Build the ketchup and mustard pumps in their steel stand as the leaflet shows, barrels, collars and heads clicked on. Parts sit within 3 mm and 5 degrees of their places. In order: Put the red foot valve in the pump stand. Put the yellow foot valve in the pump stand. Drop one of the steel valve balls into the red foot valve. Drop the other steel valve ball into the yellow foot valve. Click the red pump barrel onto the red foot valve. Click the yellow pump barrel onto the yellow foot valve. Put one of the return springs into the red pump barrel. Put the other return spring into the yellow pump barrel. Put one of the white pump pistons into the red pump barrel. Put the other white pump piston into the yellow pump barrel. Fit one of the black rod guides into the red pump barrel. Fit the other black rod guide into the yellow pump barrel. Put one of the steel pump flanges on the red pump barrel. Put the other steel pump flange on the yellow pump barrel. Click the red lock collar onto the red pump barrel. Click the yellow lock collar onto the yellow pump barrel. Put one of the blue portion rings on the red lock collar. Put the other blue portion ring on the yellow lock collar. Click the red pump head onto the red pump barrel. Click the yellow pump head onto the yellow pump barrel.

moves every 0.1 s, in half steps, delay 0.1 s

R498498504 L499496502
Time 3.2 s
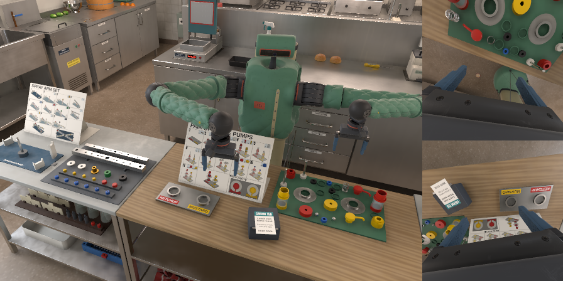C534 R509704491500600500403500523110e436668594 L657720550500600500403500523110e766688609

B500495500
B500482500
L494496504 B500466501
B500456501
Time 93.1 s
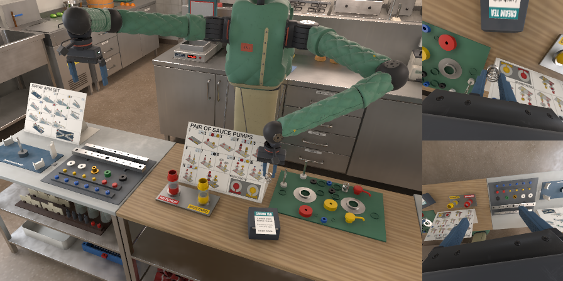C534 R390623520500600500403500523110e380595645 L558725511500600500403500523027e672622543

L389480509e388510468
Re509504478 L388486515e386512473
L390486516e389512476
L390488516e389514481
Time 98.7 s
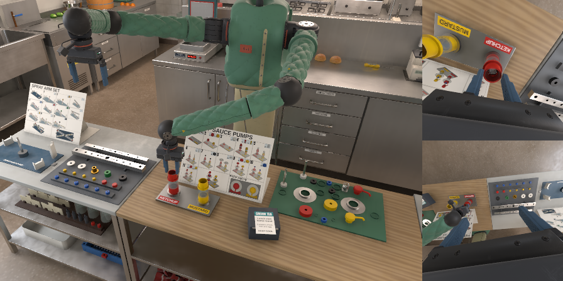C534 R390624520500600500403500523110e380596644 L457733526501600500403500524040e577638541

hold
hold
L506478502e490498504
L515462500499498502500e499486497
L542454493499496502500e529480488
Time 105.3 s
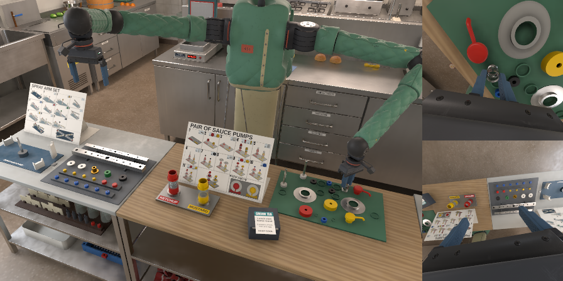C534 R391624520500600500403500523110e381596644 L659757534500600500411500455027e738630601

L499478502
L496458500
L478436495498502499500e497484492
L456424491500506500500e489482478
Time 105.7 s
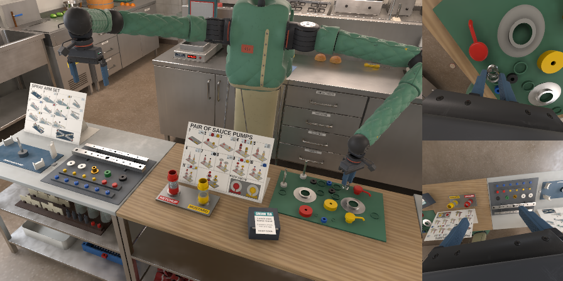C534 R391624520500600500403500523110e381596644 L658752533500600500411500455027e739629603

L430428482500510500500e472488452
L410448477500512500500e456492428
L397460473500512500500e443492412
L393468472500512500500
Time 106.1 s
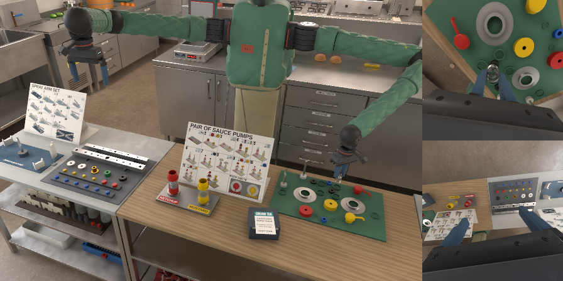C534 R390623520500600500403500523110e381596644 L643739529500600500408500462027e736626596

L393474472500512500500
L396474475500512500500
L391474475499514502500e421494412
L393474476499514502500e414496413
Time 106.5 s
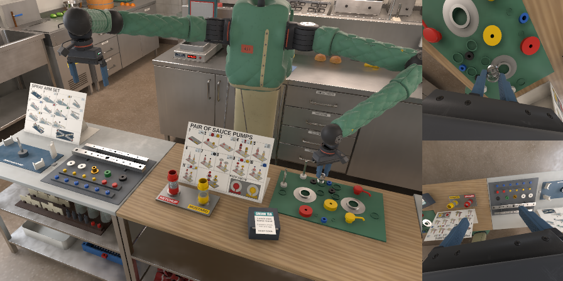C534 R390624519500600500403500523110e381596644 L620734523500600500405500470027e723625579

L391474475500514500500e411498416
L393478476500514500500e410502423
L389476476499514502500e403500424
L393480482499512502500e403500430
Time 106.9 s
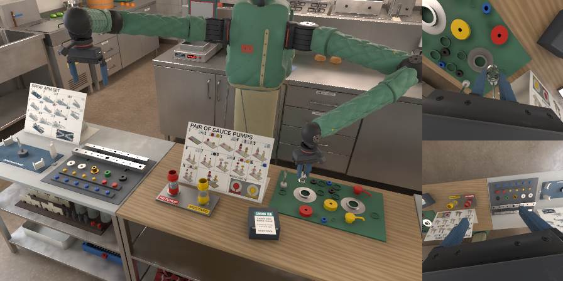C534 R390624520500600500403500523110e380596644 L597730517500600500402500480027e707623563

L393480487500512500500e402498434
L390480488500514500500e396504438
Re509502478 L389482492499514502500e396506443
L387486495497514501500e394504446
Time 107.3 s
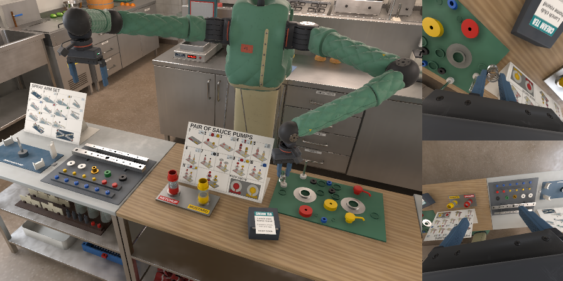C534 R390623520500600500403500523110e380596644 L574726513500600501401500490027e689623551

Re510512476 L392492499498512499500e395514451
L389484496500512500500e390512458
Re508492480 L389486498499514502500e388508461
L393496502499514502500e391516466
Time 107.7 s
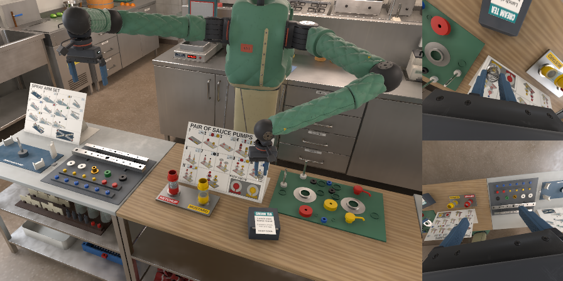C534 R390623519500600500403500523110e380595644 L550724512500600500400501499027e668622541

L392492501499514502500e388518472
L388484500500514500500e383512474
L387488502500514500500e381514480
L391496503499512502500e383522485
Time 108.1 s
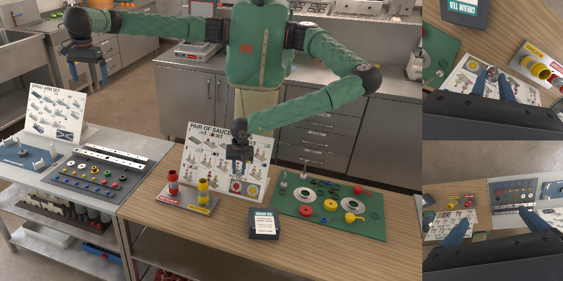C534 R390624520500600500403500523110e380595644 L526722512500600500400500509027e646623535

L390488501497512501500
L391494503497514501500
L398494502499514502500e386524499
L413498501499510502500e397520504
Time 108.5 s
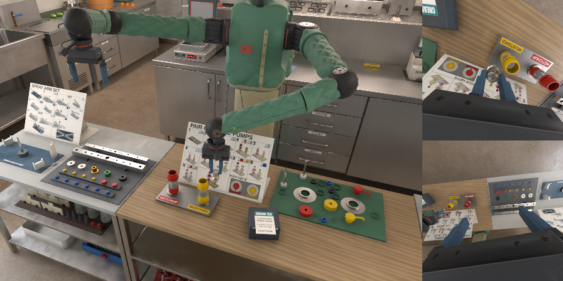C534 R390624520500600500403500523110e380596644 L503722512500600500402500519027e624625533

L438506503499506502500
L469510502499504502500
L494508500
hold
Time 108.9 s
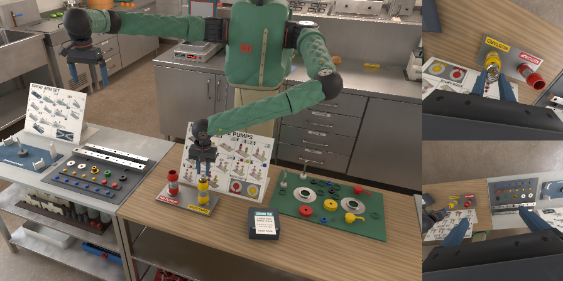C534 R390624520500600500403500523110e380595644 L491724512500600500403500523027e612628533

hold
hold
hold
hold
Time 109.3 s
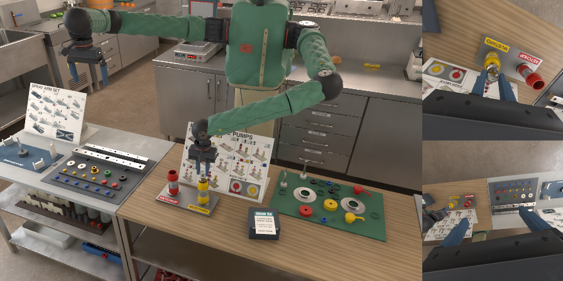C534 R390624520500600500403500523110e380595645 L491724512499600500403499523027e611628533

hold
L506498502
hold
hold
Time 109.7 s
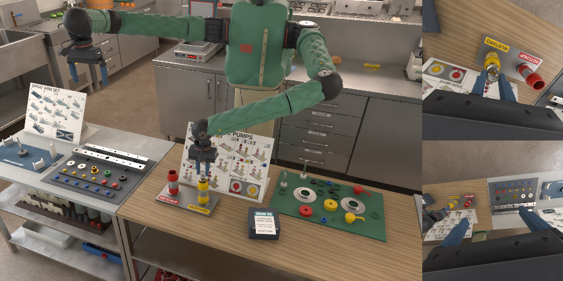C534 R390624520500600500403500523110e380595645 L491724512499600500403499523027e611628533

hold
hold
L501498503501500498500
L501500503
L502504501501500498500
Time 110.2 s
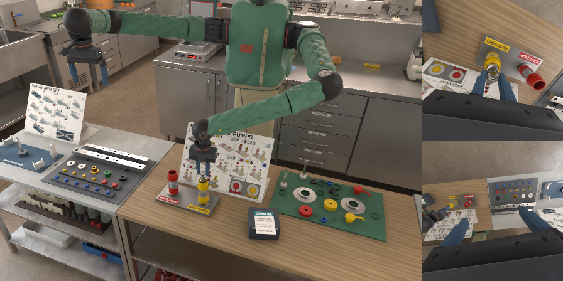C534 R390624520500600500403500523110e380595645 L491724512500600500403500523027e611628533

L502506501
L502508501
L503508503
L503510503
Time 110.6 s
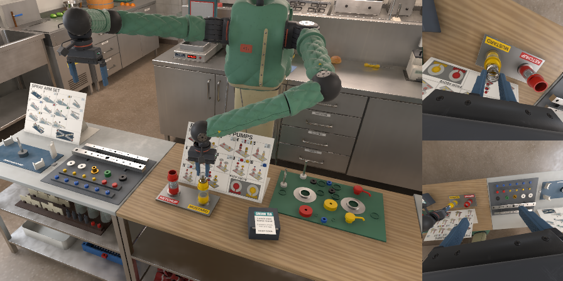C534 R390624520500600500403500523110e380595645 L491726512501600500403501523027e610629534

L503508503
L502508501
L502508501
L502508501
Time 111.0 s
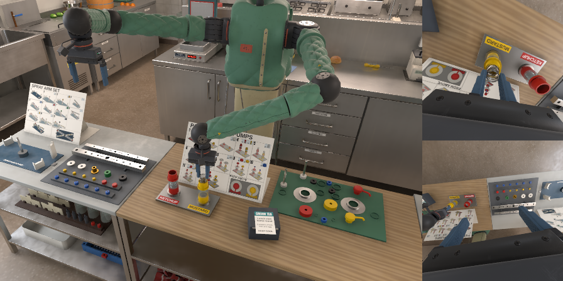C534 R390624520500600500403500523110e380595645 L491728512501600500403501523027e610631534

L504508502
L504508502
L504508502
L501508503
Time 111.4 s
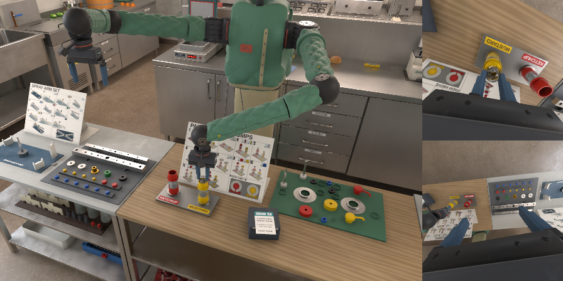C534 R390624520500600500403500523110e380595645 L491731512501600501403501523027e610632534

L501508503
L502506501
hold
L504498502
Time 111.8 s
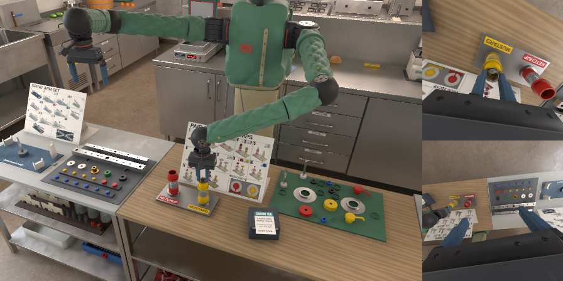C534 R390624520500600500403500523110e380595645 L491733512501600500403501523027e609634534

hold
hold
L501496503500500500513
hold
hold
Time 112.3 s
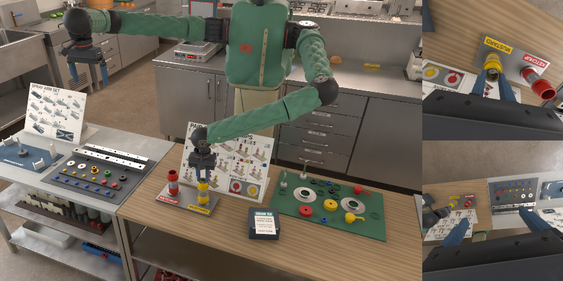C534 R390624520500600500403500523110e380595645 L491733512501600501403501523027e609634534

hold
hold
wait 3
L511482500e494498500
L522470498e505488498
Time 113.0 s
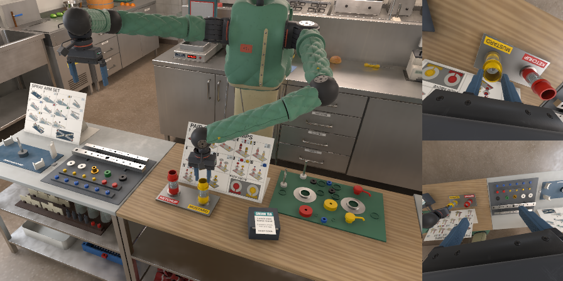C534 R390624520500600500403500523110e380595645 L491733512501600501403501523040e609634534

L552466495e532486496
L582472494500500500486e560490496
L607484492e581498498
L612492489e584500502
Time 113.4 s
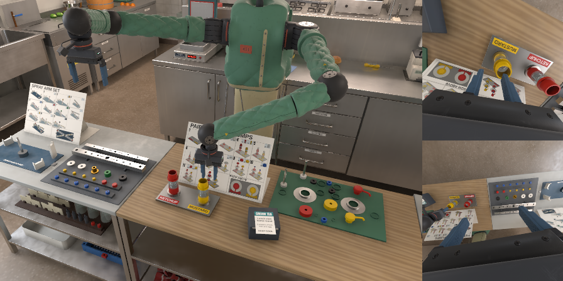C534 R390624520500600500403500523110e380596644 L501728511501600500403501523040e619629533

L613498488e587498505
L609502488e579502508
L610502490e582506512
L611500491e586500516
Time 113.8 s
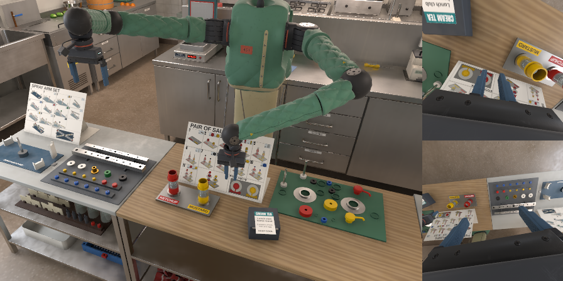C534 R390624520500600500403500523110e380596644 L524727508501600500403500523026e640627534

L617506494e589504519
L613498492e582500522
L614500495e585500526
L611500498e576504526
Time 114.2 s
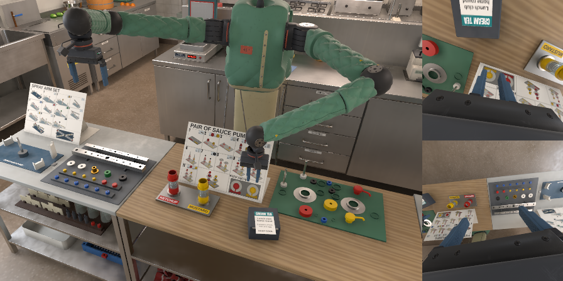C534 R390624520500600500403500523110e380596645 L547728506501600500403501523026e661625539

L613506503500500500500e580506532
Re509502478 L610498506e579500534
L611502515e579502539
L610506527e579506540
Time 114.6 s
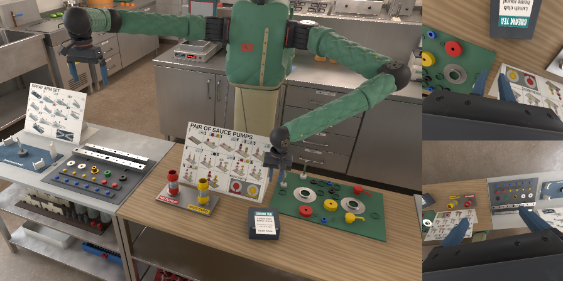C534 R390623520500600500403500523110e380595645 L570728506500600500403500523026e680623547

L601498543e576498546
L590504565e570506546
L577498577e567498547
L572508589e561506546
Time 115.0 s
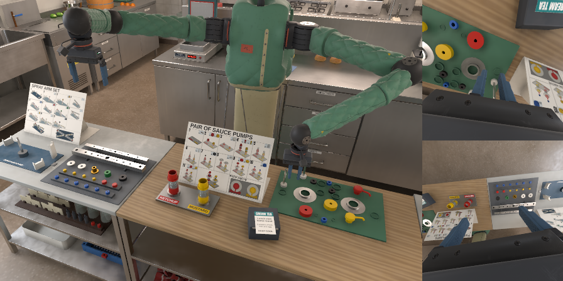C534 R390623520500600500403500523110e380596645 L591729515500600500403500523026e699622558

L563500595
L556502596
L553504599
L550504600500500500500e546504547
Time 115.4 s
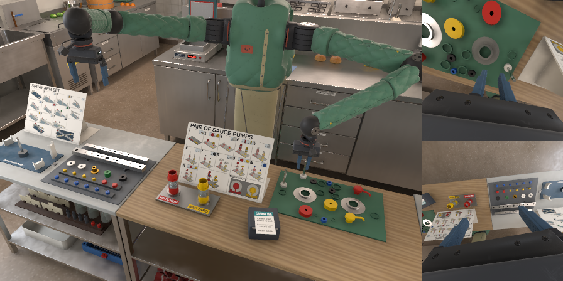C534 R390624520500600500403500523110e380596644 L604730534500600500403500523026e714623570

L544506593
L536510582
L527514556
L515516528
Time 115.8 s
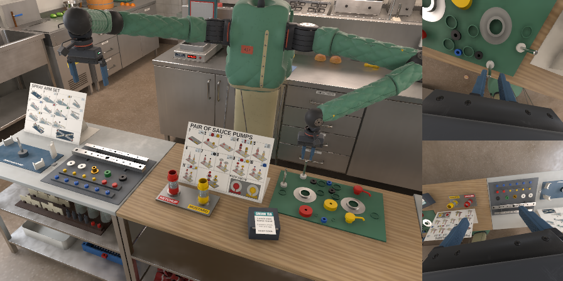C534 R390624520500600500403500523110e381597644 L613732553500600499403500523026e725625582

L504510510
hold
hold
L501496503
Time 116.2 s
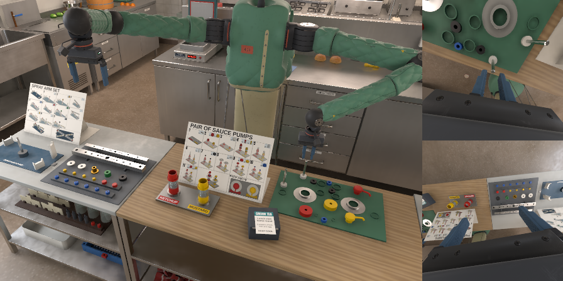C534 R390624520500600500403500523110e381597644 L615735557500600500403500523026e726626583

L501498503
L501510503
L501524503
L502536501
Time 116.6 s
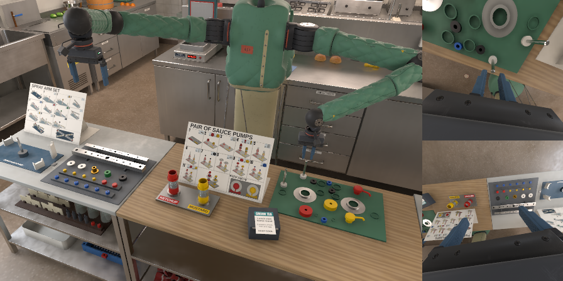C534 R390624520500600500403500523110e381597644 L615735557500600500403500523026e726627583

L500542500e479514477
L502534501e480510479
L501522503
hold
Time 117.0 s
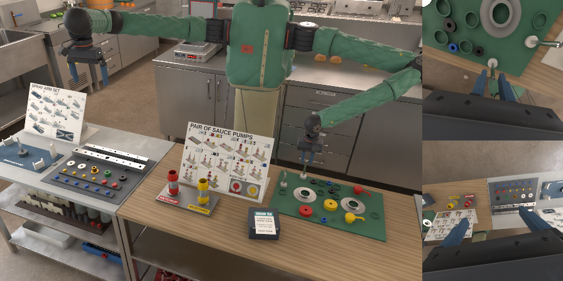C534 R390624520500600500403500523110e381596644 L615743557500600500403500523026e724629581

L501500503
hold
L501498503500500500474
hold
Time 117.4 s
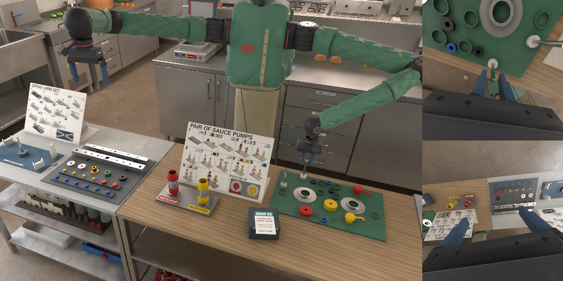C534 R390624520500600500403500523110e380596644 L615745557500600500403500523026e724630580

hold
L500498500
hold
hold
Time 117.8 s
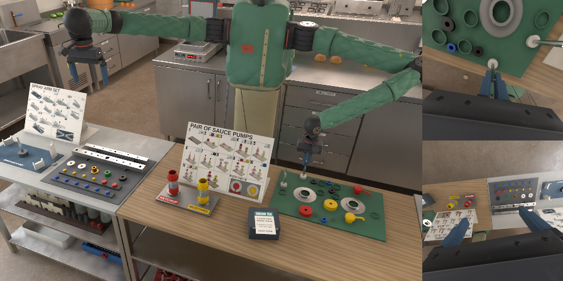C534 R390624520500600500403500523110e380596644 L615745557500600500403500523009e724630580

hold
hold
L500480500
L495460491
L480442468
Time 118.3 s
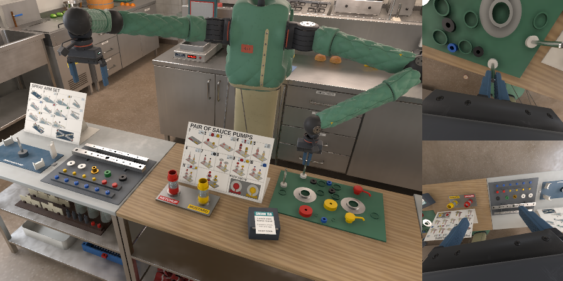C534 R390624520500600500403500523110e380596644 L615742556500600500403500523008e724630581

L462434446e466476460
L448436427e450472443
L439444417e436472433
L433452415e431478431
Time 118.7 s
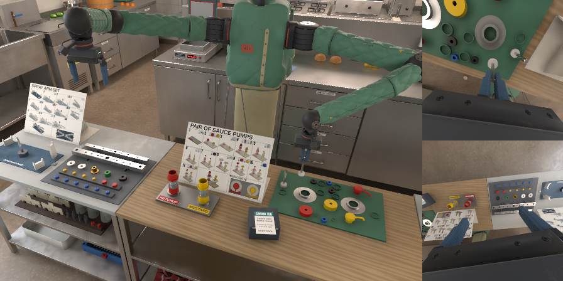C534 R390624520500600500403500523110e380596644 L606730544500600500403500523008e719624575

L429452419e426480431
L424454426e419486433
L418456432e417488434
Re508498480 L410466440e406492434
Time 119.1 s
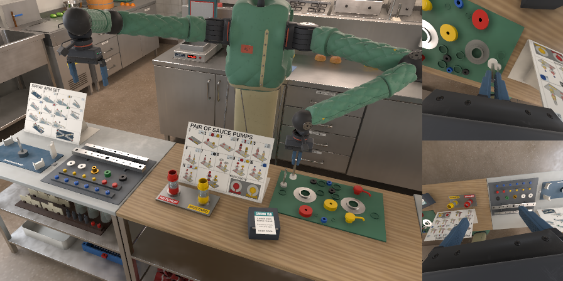C534 R390624520500600500403500523110e380596644 L591721527500600500403500523008e706620563

L401472447e402492434
L395476462e394498437
L391478475e394502442
L388480489e390504447
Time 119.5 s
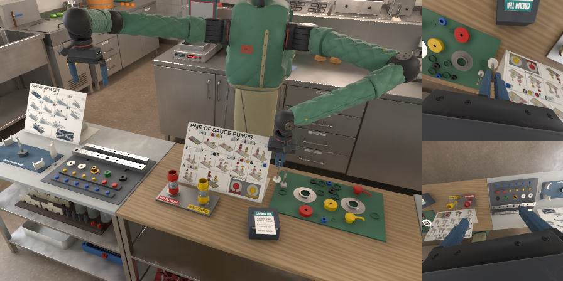C534 R390624520500600500403500523110e381596644 L570716517501600500403501523008e687617550

L387478495e390504451
Re509510478 L391488503e391510456
L386482505e384504462
L386488510e386514467
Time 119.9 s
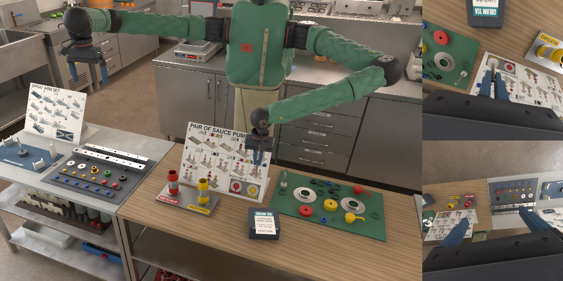C534 R390624520500600500403500523110e380595645 L545713516501600500403501523008e666616541

L387480508e390510473
L386486514e382512476
L387488517e380510482
L389488518e382510487
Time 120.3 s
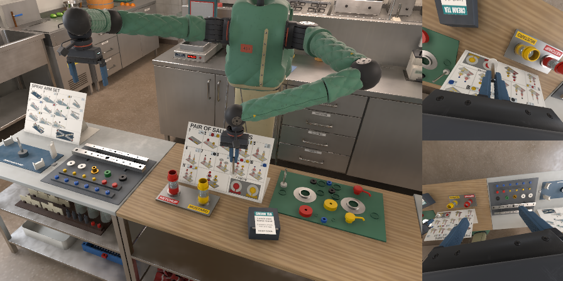C534 R390624520500600500403500523110e380595645 L521710518501600500403501523008e644617535

L387484517e383516491
L387482517e379516496
L389488518e381520501
L387486519e379516507
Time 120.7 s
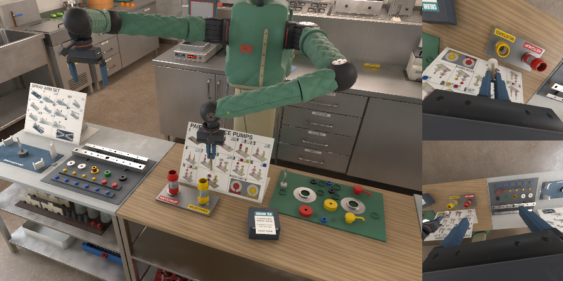C534 R390624520500600500403500523110e380596644 L497708521501600500403501523008e622617533

L386484516e377518511
L389490518e378520518
L389492518e376522523
L399502515e385528527
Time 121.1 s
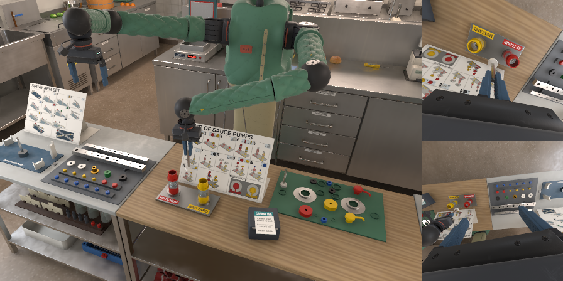C534 R390624520500600500403500523110e380596644 L473706524501600500403501523008e598619535

L412512514e396532529
L447520509
L479522504
L499514502
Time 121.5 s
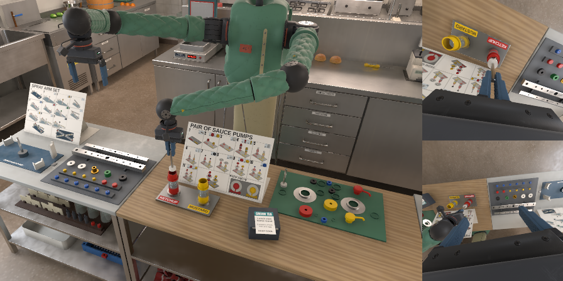C534 R390624520500600500403500523110e380595644 L457710526501600500403501523008e580622539

L504502502
hold
hold
hold
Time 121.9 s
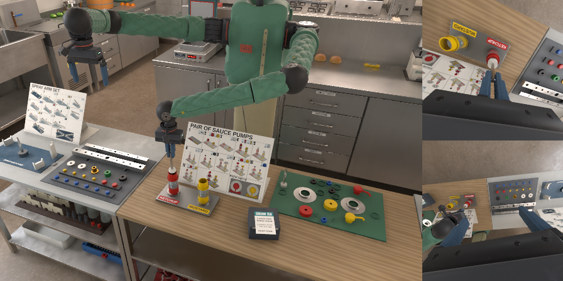C534 R390624520500600500403500523110e380595644 L457711526500600500403500523008e580623539

L501500503
L503502503
L504504502
L504506502
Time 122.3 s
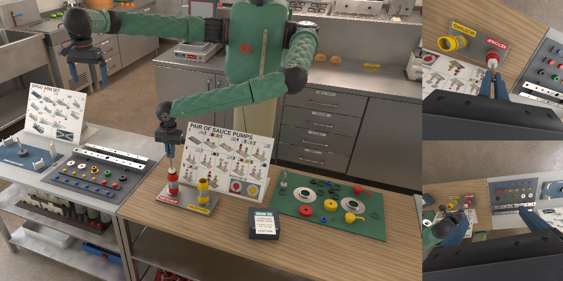C534 R390624520500600500403500523110e380595644 L456712526500600500403500523008e579624539

L504508502
L503508503
hold
hold
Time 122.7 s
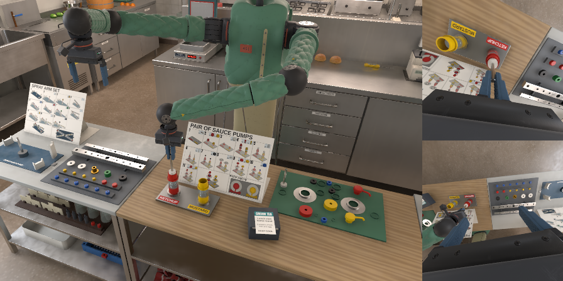C534 R390624520500600500403500523110e380595644 L457714526500600500403500523008e579625539

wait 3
L504496502
hold
L504496502
hold
hold
L504510502
L504526502
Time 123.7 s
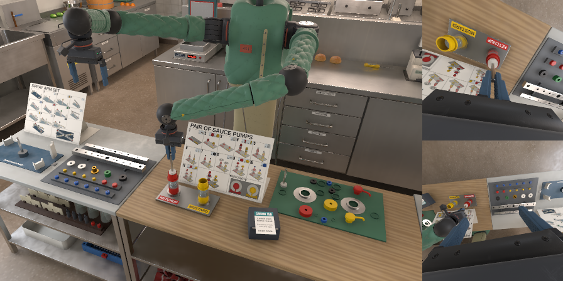C534 R390624520500600500403500523110e380595644 L457714526500600500403500523008e580625539

L502536501
L502536501e478532511
L502530501
L503522503499500502513
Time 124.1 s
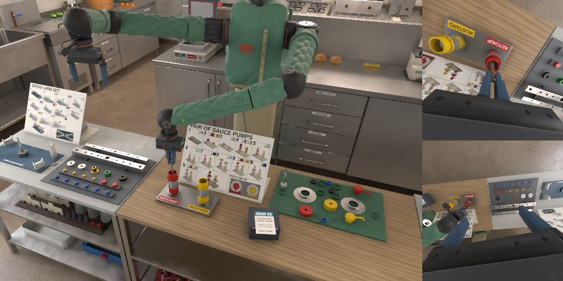C534 R390624520500600500403500523110e380595644 L457721526500600500403500523008e579630540

L503512503
hold
hold
hold
